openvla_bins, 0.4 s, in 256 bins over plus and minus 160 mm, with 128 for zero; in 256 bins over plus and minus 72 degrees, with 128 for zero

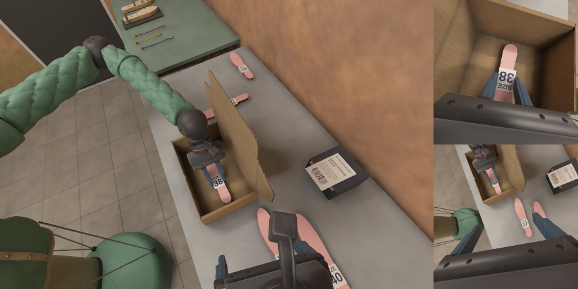R 68 175 325, 1 8 100, 96 -26 1, 110. L 1 117 677, 34 86 39, -91 41 -11, 32. Base. Camera 658, -13 -52 -84

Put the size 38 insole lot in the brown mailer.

128 128 128 128 128 128 255 128 129 130 129 128 128 137 128 128 128
